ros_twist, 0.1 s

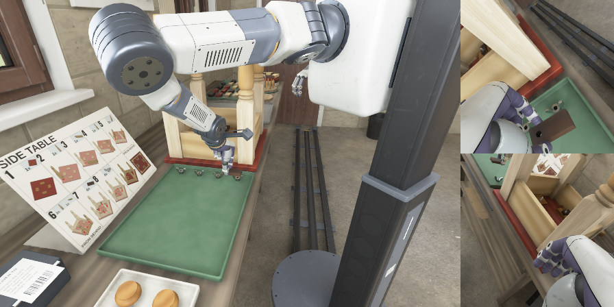R 477 -276 965, -12 7 -99, 17 98 5, 60, tips 15 9 124, 21 84 125, 4 85 126, -13 85 122, -28 87 109. L 270 294 843, -3 2 -100, -68 73 3, 11, tips 15 -29 124, 15 -65 125, 7 -45 63, -10 -42 56, -22 -42 51. Base. Camera -342 644 1284, 76 -45 -47, -52 -85 -3

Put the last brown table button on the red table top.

right_twist: {linear: {x: 0.000, y: 0.000, z: 0.000}, angular: {x: 0.00, y: 0.00, z: 0.00}}
right_gripper: {position: 0.060}
right_thumb: {thumb_x: 0.000, thumb_y: 0.000, thumb_z: 0.000}
right_index: {index_x: 0.000, index_y: 0.000, index_z: 0.000}
right_middle: {middle_x: 0.000, middle_y: 0.000, middle_z: 0.000}
right_ring: {ring_x: 0.000, ring_y: 0.000, ring_z: 0.000}
right_little: {little_x: 0.000, little_y: 0.000, little_z: 0.000}
left_twist: {linear: {x: 0.094, y: -0.001, z: 0.066}, angular: {x: 0.03, y: 0.25, z: -0.21}}
left_gripper: {position: 0.000}
left_thumb: {thumb_x: 0.000, thumb_y: 0.000, thumb_z: 0.000}
left_index: {index_x: 0.000, index_y: 0.000, index_z: 0.000}
left_middle: {middle_x: 0.000, middle_y: 0.000, middle_z: 0.000}
left_ring: {ring_x: 0.000, ring_y: 0.000, ring_z: 0.000}
left_little: {little_x: 0.000, little_y: 0.000, little_z: 0.000}
cmd_vel: {linear: {x: 0.000, y: 0.000}, angular: {z: 0.00}}
